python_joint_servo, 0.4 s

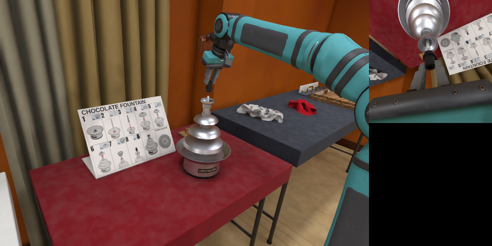R joints 0 -3 86 0 74 0, 699 0 420, 38 0 -92, 0 100 0, 21. Camera -94 521 637, 81 -43 -40, -44 -89 5
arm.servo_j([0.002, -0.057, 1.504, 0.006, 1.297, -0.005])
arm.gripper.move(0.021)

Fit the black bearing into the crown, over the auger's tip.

arm.servo_j([0.002, -0.059, 1.525, 0.005, 1.278, -0.005])
arm.gripper.move(0.000)
